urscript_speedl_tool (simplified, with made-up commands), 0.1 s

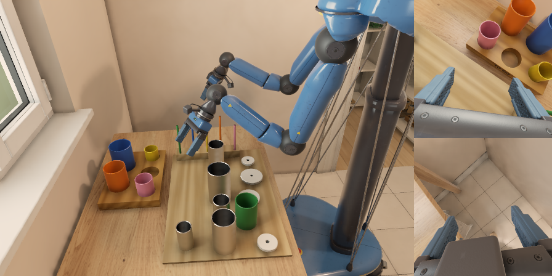R -31 703 1489, -45 87 18, 47 6 88, 94. L -115 649 937, -56 77 -29, -46 0 89, 94. Base. Camera 1587, -3 55 83, 100 5 0

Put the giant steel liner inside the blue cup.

right: speedl(in_tool([0.000, 0.000, 0.000, 0.00, 0.00, 0.00]), a=5)
right: rq_move(0)
left: speedl(in_tool([-0.046, -0.224, -0.068, 0.39, 0.24, -0.51]), a=5)
left: rq_move(1)
set_base([0.000, 0.000, 0.00])
